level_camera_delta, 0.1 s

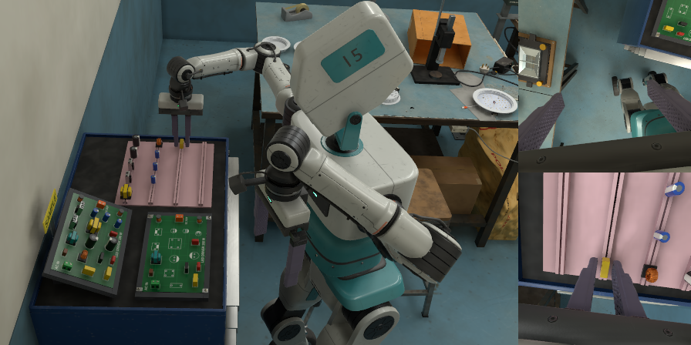R -163 1176 1504, 0 100 0, -100 0 -3, 21. L 89 880 793, 0 100 0, -40 0 92, 128. Base. Camera 1202, 4 65 76, 100 -7 0

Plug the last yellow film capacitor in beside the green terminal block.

R500500500500500500479
